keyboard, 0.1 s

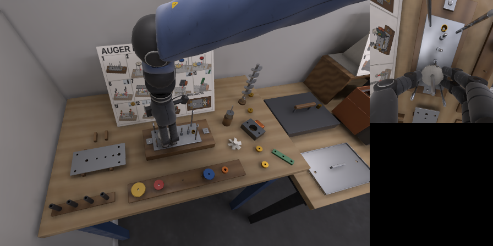R -55 524 345, -1 100 -1, 40 0 -92, 42, tips 0 -32 176, 15 33 178, -15 31 178. Base. Camera 588, 3 80 60, 100 -4 0

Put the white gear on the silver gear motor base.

> x15
